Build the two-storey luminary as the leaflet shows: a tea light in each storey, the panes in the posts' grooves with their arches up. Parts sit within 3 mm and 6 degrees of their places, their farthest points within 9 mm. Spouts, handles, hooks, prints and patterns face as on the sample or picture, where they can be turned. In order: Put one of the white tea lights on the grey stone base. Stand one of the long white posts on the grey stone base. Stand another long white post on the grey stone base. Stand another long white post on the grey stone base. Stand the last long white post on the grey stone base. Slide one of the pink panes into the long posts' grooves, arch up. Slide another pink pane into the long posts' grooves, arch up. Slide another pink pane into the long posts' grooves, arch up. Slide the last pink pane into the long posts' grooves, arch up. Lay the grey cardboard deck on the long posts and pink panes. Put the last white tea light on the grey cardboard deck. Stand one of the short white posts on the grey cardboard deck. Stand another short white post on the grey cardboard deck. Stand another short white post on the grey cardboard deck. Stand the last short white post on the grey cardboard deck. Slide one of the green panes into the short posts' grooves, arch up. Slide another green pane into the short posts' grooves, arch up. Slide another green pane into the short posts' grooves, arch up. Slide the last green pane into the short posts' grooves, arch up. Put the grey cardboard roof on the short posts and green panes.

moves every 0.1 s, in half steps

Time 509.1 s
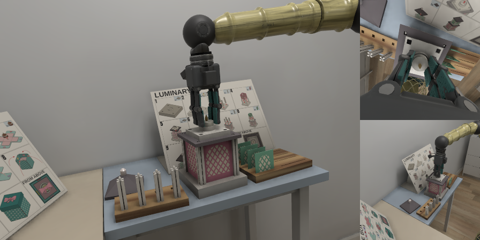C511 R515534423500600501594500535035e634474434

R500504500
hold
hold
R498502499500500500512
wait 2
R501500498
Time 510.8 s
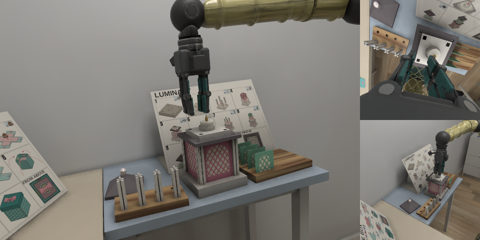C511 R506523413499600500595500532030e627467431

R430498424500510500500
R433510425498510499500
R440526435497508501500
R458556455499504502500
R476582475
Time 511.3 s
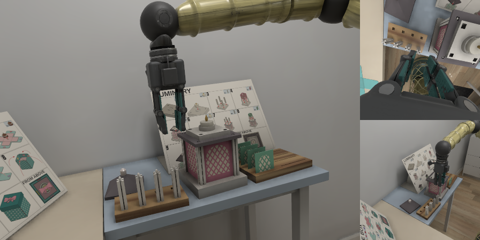C511 R491532397500600500597500526030e607465427

R491590490
R497580497
R501558498
R500534500
R500516500
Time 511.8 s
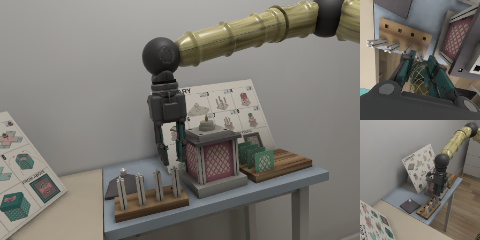C511 R490548396499600500597501526030e604473430

R500504500
hold
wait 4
R500512500
R500524500
R500540500500502500500
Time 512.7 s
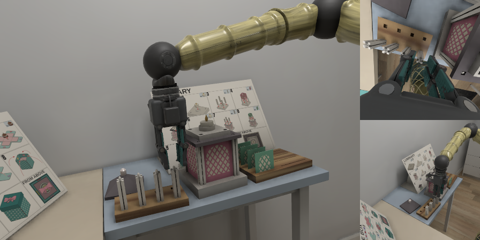C511 R490551396499600500597501526030e603475430

R500548500
R500542500
R500528500
R501514498
hold
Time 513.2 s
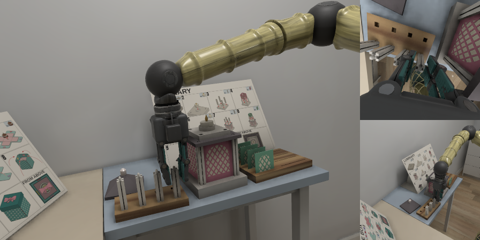C511 R490560396499600500597501525030e602479432

hold
R500500500500500500477
hold
hold
hold
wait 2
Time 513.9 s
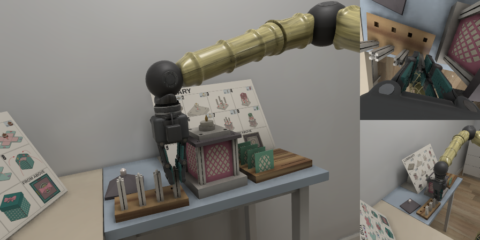C511 R490561396499600500597501525015e602479432

R500492500
R501482498
R501474498
R501468498
R501450498
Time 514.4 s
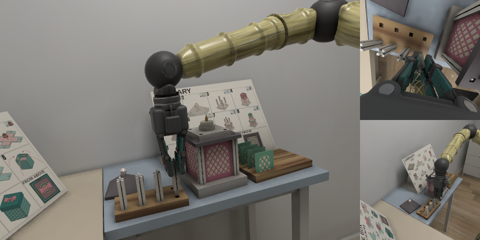C511 R490554396499600500597501525015e603476431

R500432500
R498414499
R498400499
R500396500
R502398501
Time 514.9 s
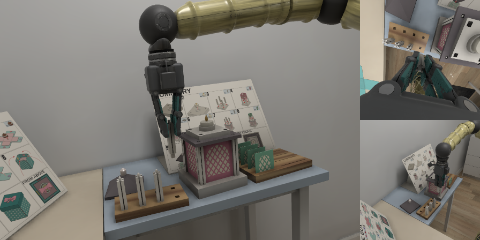C511 R490528396499600500597501525015e606466427

R507400509
R517410522
R534434544500496500500
R549462565501494498500
R561480579500494500500
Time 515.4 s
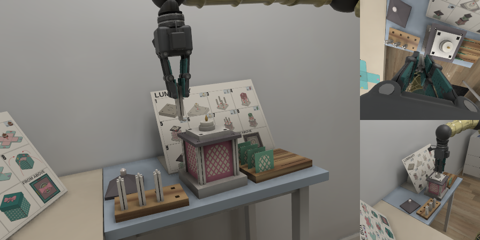C511 R499510407499600500596501528015e616459425

R564490582500494500500
R564496580501494498500
R563498580501494498500
R558502575501494498500
R554510569501494498500e550528514
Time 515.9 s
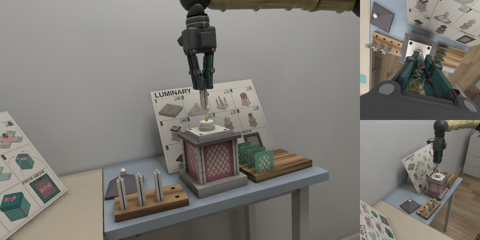C511 R516509429499600500594501533015e634464429

R537530547
R518548525500498500500
R506546507
R502530501
R500516500
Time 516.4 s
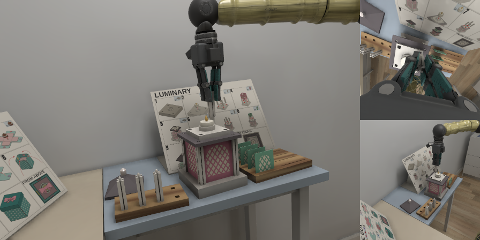C511 R520519434500600500594501535015e640471432

hold
hold
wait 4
R498506499
R498514499
R498518499
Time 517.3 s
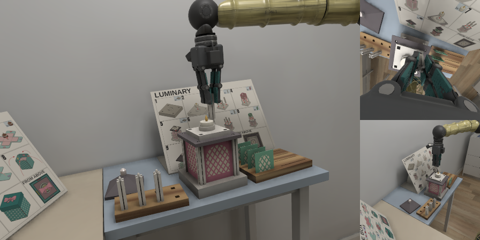C511 R520521434499600499594501535015e640472433

R500516500
R500512500
R500508500
hold
hold
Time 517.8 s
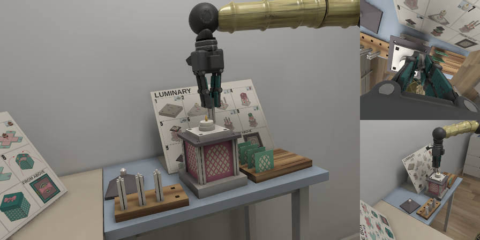C511 R520524434499600500594501535015e640473433

hold
R500512500
R500518500
R500520500
R500518500
hold
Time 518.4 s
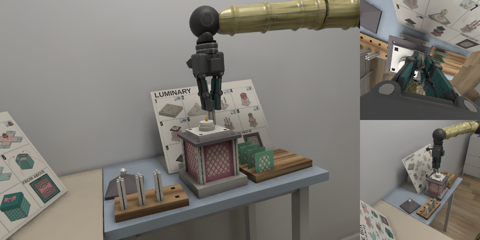C511 R520526434499600500594501535015e640474434

hold
R500506500
R500502500500500500515
R500500500
hold
hold
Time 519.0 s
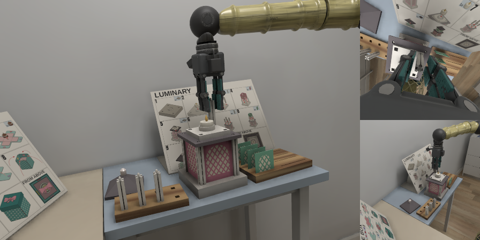C511 R520526434499600500594501535030e640474434

hold
hold
R498488499
R498474499
R498462499
R500460500
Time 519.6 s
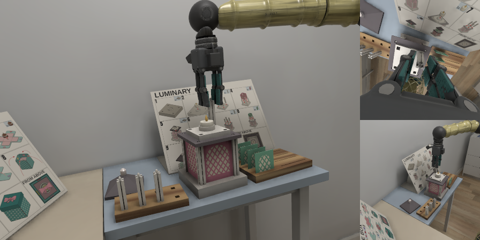C511 R520521434499600500594501535030e640472433

R500476500
R500492500
hold
R500500500501500498479
hold
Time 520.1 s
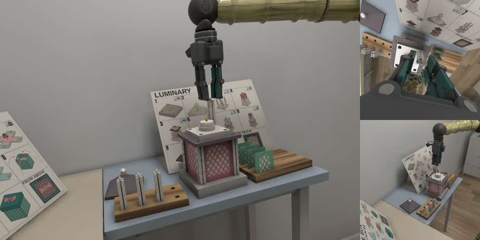C511 R520517435500600500594500535030e640470432

R498500499500500500500
hold
hold
hold
R499506497
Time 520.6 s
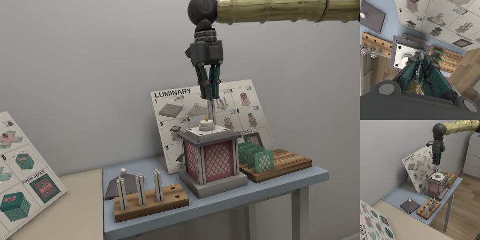C511 R520518434500600500594500535009e640470432

R501514498
R500518500
R500520500
R500522500
R500524500
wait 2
R500512500
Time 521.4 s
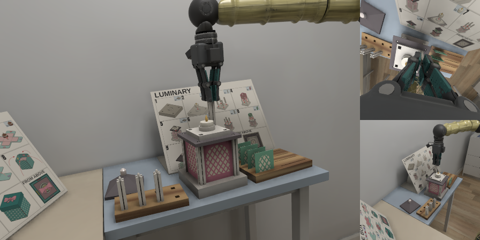C511 R520519434499600500594501535009e640471432

R500496500
R498470499
R497446497500500500521
R486456486
R474482474
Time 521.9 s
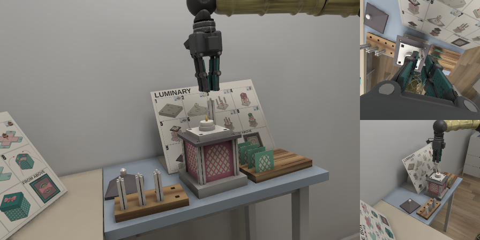C511 R519511433499600500594501535028e638467431

R458516459500502500500
R448538448500504500500
R441548439500504500500
R438550436500504500500
R438550436500506500500e433514501
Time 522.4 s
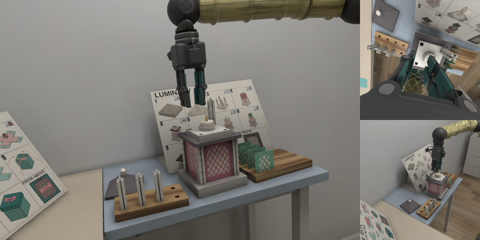C511 R505520419500600500595500532030e624467430

R436550435500506500500
R436552435499504502500
R438552436499504502500
R438552436500504500500
R439552438500504500500
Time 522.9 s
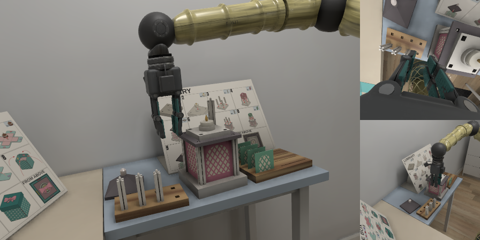C511 R487535401500600500596500527030e603470429

R451556450499504502500
R468558467
R485548485
R495532496
R501514498
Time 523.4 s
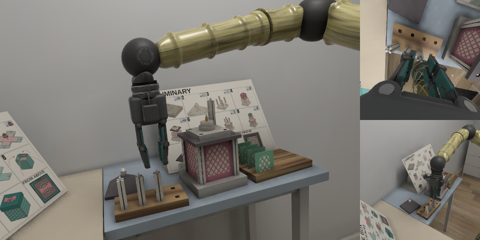C511 R479548393500600500597500525030e593475428

hold
R500500500
hold
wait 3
R500510500
R500524500
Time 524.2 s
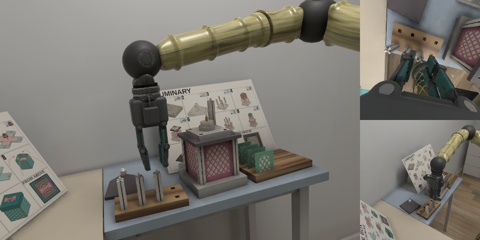C511 R479549393499600500597501526030e593476428

R500540500
R500550500500502500500
R501544498
R501528498
R498512499
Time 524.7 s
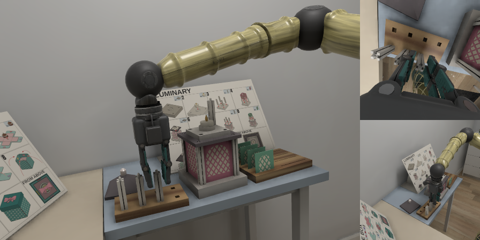C511 R479560393500600500597501525030e592481429

R498506499
R500502500
hold
R500498500500500500477
hold
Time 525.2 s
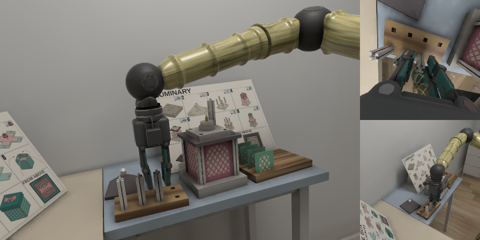C511 R479561393499600500597501525027e591481430

hold
hold
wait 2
R500492500
R501482498
R499476497
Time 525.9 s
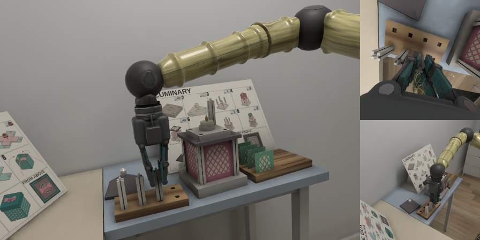C511 R479559393499600500597501525015e592481429

R499470497
R500452500
R500434500
R500414500
R500404500
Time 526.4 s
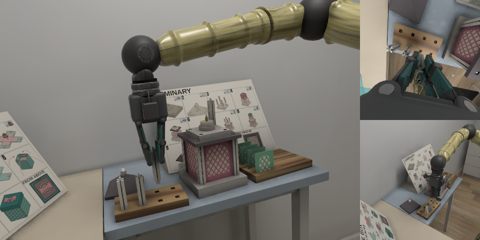C511 R479543393499600500597501525015e594473427

R507402503
R520406510
R544426524500498500500
R568450534500494500500
R584470543501494498500
